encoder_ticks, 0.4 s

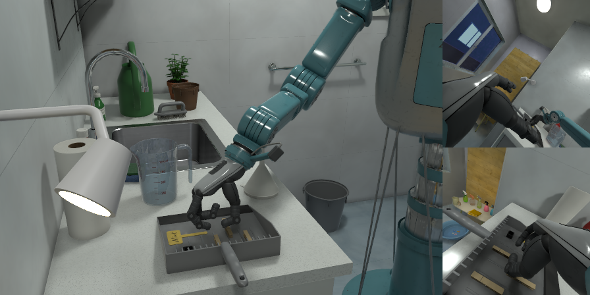R joints 31 24 -13 68 4 -53 64, 611 -390 32, 27 20 -94, 67 -74 3, 10, tips 17 29 107, 18 64 108, 6 43 74. L joints 7 40 -44 106 17 20 91, 394 55 188, 8 -100 0, -96 -8 -25, 96, tips 15 12 123, 21 -106 124, 4 -106 125. Torso joints 354. Camera 1185 -70 460, -82 -44 -36, -47 88 -1
2402,2320,1903,2818,2095,1445,2772,10,17,29,107,18,64,108,6,43,74,2127,2504,1547,3257,2242,2280,3079,96,15,12,123,21,-106,124,4,-106,125,354

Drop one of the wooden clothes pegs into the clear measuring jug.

2402,2320,1903,2815,2095,1448,2771,1,18,38,103,19,55,104,6,43,71,2127,2504,1546,3257,2242,2281,3079,96,15,12,123,21,-106,124,4,-106,125,354
